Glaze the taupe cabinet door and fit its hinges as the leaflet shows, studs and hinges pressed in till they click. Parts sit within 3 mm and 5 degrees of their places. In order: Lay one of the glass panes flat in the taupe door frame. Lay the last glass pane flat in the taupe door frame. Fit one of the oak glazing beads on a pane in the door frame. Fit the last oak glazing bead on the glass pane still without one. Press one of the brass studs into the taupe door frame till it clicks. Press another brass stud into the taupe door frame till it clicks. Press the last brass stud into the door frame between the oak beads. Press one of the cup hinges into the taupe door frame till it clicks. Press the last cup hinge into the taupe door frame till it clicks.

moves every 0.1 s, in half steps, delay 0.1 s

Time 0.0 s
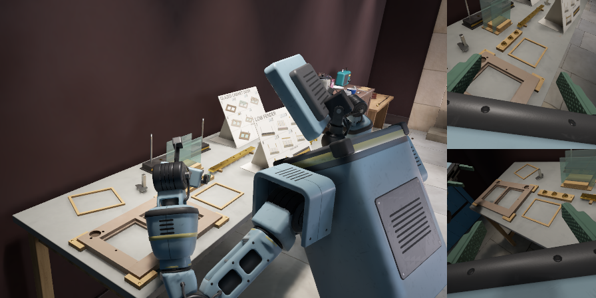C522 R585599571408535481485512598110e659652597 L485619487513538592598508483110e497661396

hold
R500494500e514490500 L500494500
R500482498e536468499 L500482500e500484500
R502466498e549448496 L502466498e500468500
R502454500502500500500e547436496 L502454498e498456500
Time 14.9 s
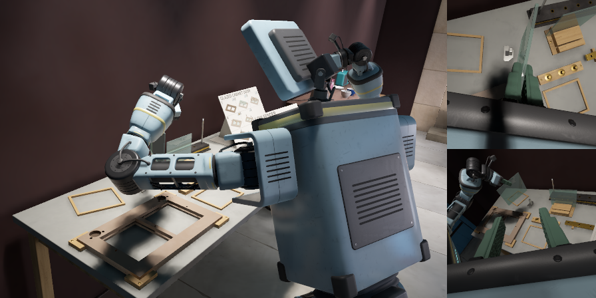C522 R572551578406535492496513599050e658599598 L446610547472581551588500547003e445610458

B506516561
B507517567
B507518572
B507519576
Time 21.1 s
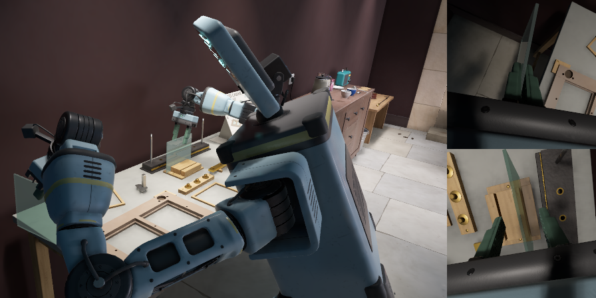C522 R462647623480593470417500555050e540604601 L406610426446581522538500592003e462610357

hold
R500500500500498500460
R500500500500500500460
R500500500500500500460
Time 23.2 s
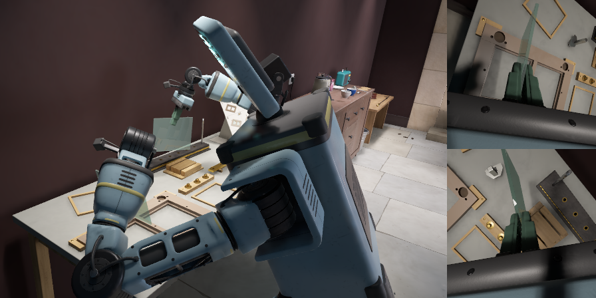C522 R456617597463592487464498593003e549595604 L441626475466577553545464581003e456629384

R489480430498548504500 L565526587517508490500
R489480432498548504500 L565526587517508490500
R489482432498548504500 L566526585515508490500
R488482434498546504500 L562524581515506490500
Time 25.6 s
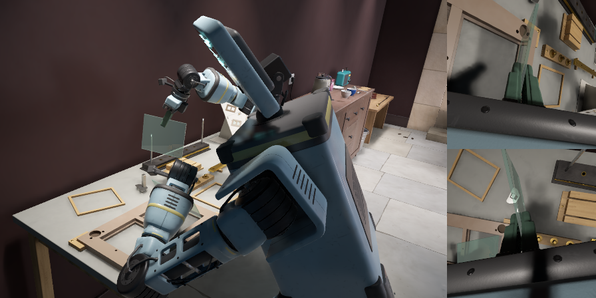C522 R453611573458590509521500598003e539592601 L470651514478566572545442568003e469651408

L506500497
L502502500498502498500
L499508506497504494500
L499510510495506491500
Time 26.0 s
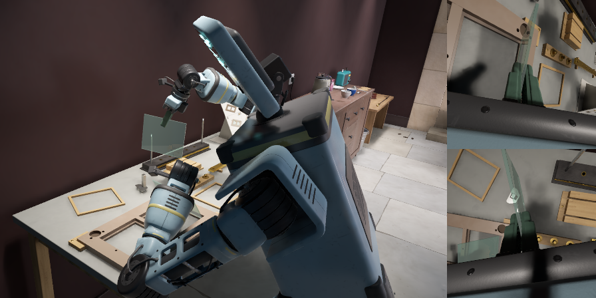C522 R453611573458590509521500598003e539592601 L470652515480567571545442568003e469651409

L499508510497506494500
L499506508
L501506506498502500500
hold
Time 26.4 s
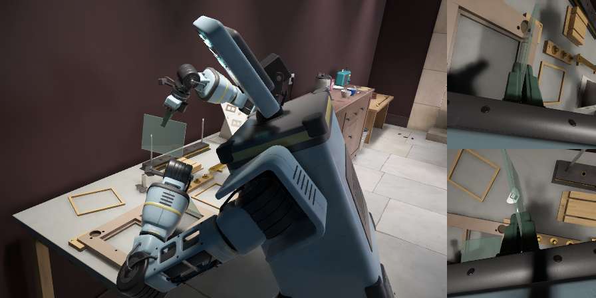C522 R453611573458590509521500598003e539592601 L469653516485570570545442567003e468650410

L501504504
hold
hold
hold
L502506502502500502540
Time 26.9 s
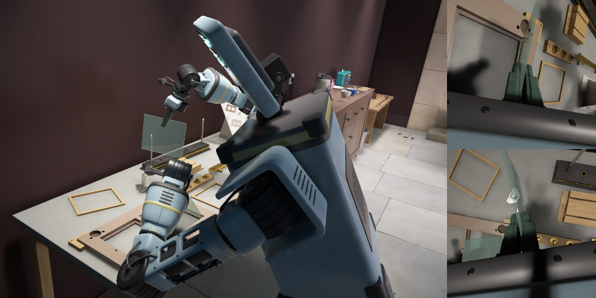C522 R453611573458590509521500598003e539592601 L469653517485570570545442568003e468650411

L502506502502500502540
L500504500500498502540
L498500500500498502531
hold
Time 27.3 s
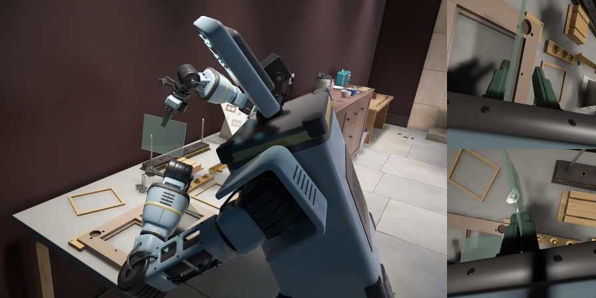C522 R453611573458590509521500598003e539592601 L470654517485570570545442568048e469650411

hold
L497504496
L492516487
L487526478
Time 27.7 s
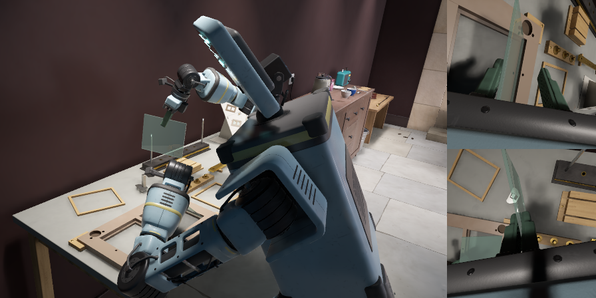C522 R453611573458590509521500598003e539592601 L469655516484570570545442568050e469651409

L485528476
L485528478
L487528478
L486528480
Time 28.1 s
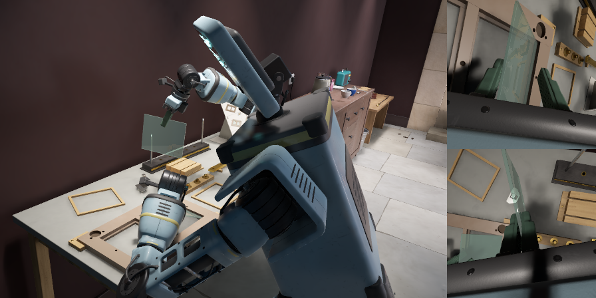C522 R453611573458590509521500598003e539592601 L465662511484570570545442568050e470653401

L486526480
L488524482
L490522485
L493516489
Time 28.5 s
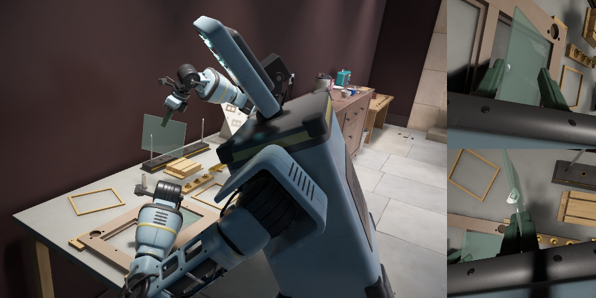C522 R453611573458590509521500598003e539592601 L463667507484569570546442568050e472654396

L495508491
L497500494
L497498494
L495498493
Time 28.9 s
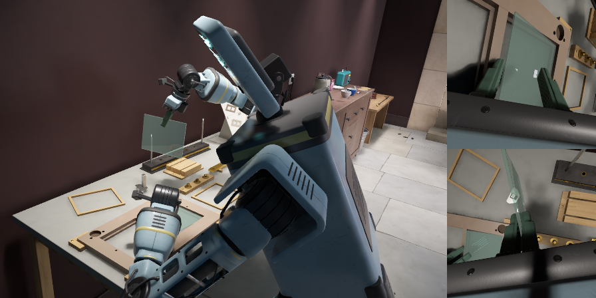C522 R453611573458590509521500598003e539592601 L462668505484570570546442568050e472654394

L493500491
L493496489e492490485
L494490487
L495490491
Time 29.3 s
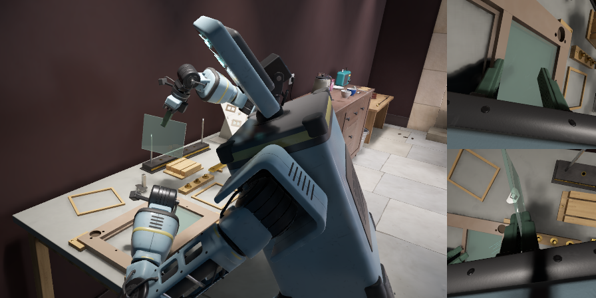C522 R453611573458590509521500598003e539592601 L460667503484569570546442568050e471652391

L497494496
hold
hold
hold
R501506474496502501500 L497474496
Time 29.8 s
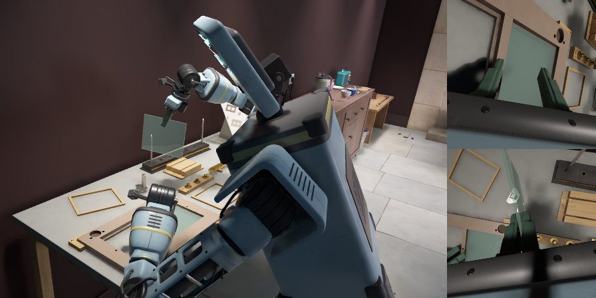C522 R453611573458590509521500598003e539592601 L460666503484570570546442568050e471652391

R503514444489506505500 L491444489
R502518422485510506500 L483426476498498500500
R503522410483510506500 L473424460496498503500
R502524404481510506500 L457442440489496507500
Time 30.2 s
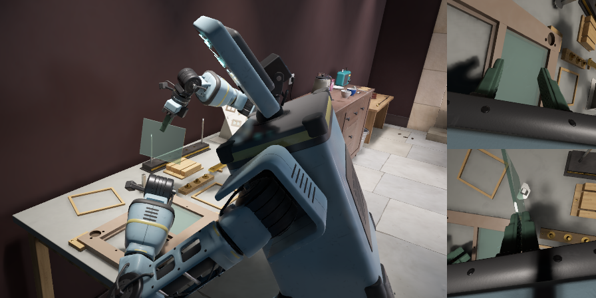C522 R453614561455589504526509596003e535595600 L457654499483570569545443568050e465646389

R503524402481512508500 L445464424485494510500
R505522402481512508500e468512484 L440478418484492512500
R504522404481510508500e466512482 L438486413484492512500
R504522404481510508500e461518477 L438486413482492512500
